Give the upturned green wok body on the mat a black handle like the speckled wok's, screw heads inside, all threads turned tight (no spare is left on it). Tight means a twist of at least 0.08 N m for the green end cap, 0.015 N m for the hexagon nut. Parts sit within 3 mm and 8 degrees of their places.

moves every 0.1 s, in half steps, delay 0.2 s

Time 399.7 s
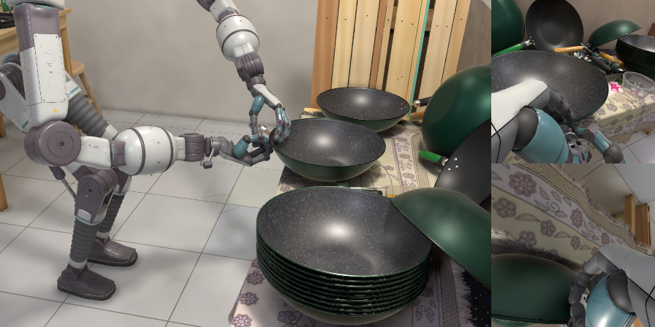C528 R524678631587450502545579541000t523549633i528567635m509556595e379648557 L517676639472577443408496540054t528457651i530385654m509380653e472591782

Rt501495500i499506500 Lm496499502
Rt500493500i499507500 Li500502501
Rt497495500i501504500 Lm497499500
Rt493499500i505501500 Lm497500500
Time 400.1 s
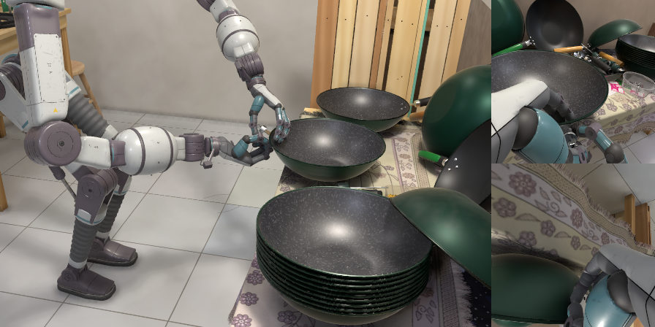C528 R524678631587450502545579541000t525546633i527570635m509556595e379648557 L517676639472577443408496540055t528457651i530385654m507379655e472591782

Rt490503501i509497501 Li500500499m497500499
Rt490506501i509495501 Lm499501499
Rt495506500i506495500 Li500499499m501502499
Rt500506499i500495499 Li499499499m503503500
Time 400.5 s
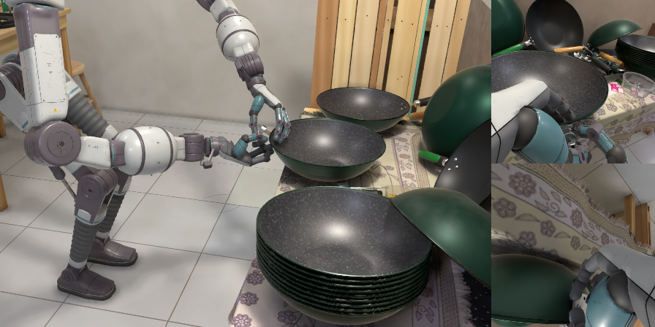C528 R524678631587450502545580541000t515545634i536570635m509556595e379648557 L517676639472577443408496540055t528457651i530386654m504378654e472591782

Rt504505499i497495499 Lm504503501
Rt505505499i496495499 Li500500501m504503501
Rt504502500i497497500 Lm503503501
Ri498500500 Lm500501501
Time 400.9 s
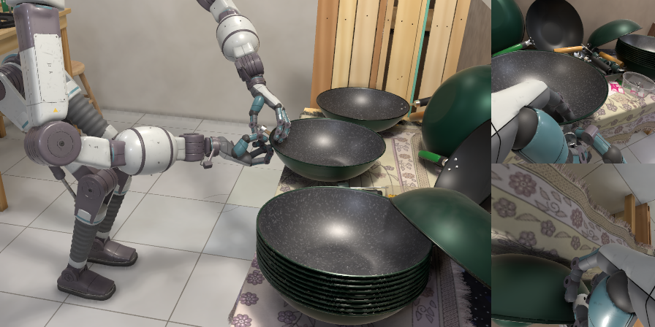C528 R524678631587450502545579541000t516551633i535565635m509556595e379648557 L517676639472577443408496540055t528457651i529385654m507380654e472591782

Rt502499500i498501500 Lm497499501
Rt503498500i498502500 Lm494497501
Rt504498500i497502500 Lm492496499
Rt505498500i497502500 Lm492496498
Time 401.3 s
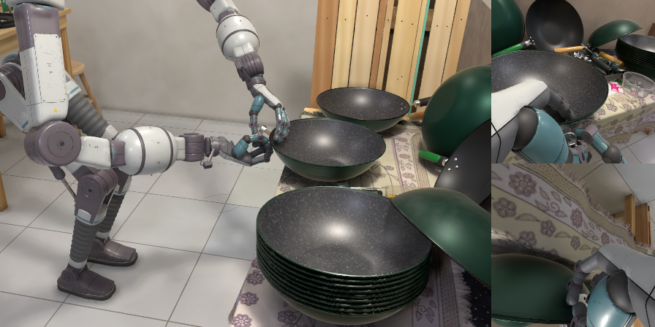C528 R524678631587450502545579541000t519552633i532564635m509556595e379648557 L517676639472577443408496540055t528457651i530385655m506379656e472591782

Rt505499499i497501499 Lm496498497
Lm502501498
Rt503500499i499500500 Lm508505499
Rt501496501i499504501 Lm507504501
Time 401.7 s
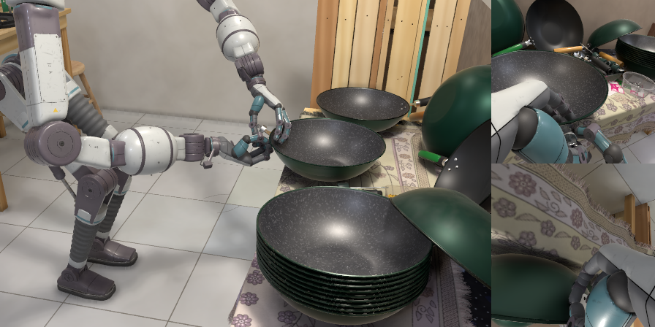C528 R524678631587450502545579541000t524549632i528567634m509556595e379648557 L517676639472577443408496540056t528457651i530385655m500376653e472591782

Rt500493501i498507501 Lm503502502
Rt499493501i500506501 Lm501502503
Rt495497500i504503500 Lm500502503
Rt491501500i508499500 Lm499502503
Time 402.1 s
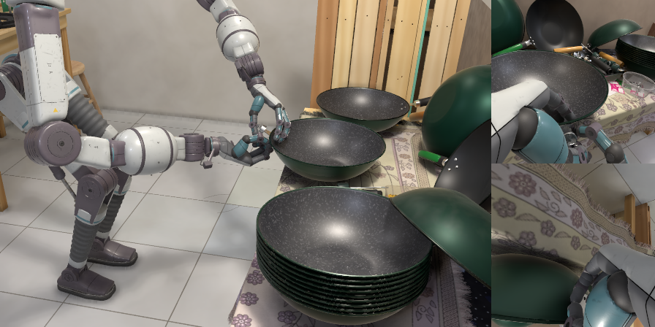C528 R524678631587450502545579541000t524544633i527572635m509556595e379648557 L517676639472577443408496540055t528457651i530385655m507379655e472591782

Rt489505500i509496500 Lm498502501
Rt492506500i506495500 Lm497501499
Rt498506500i502495500 Lm497498497
Rt503505500i498495500 Lm498494496
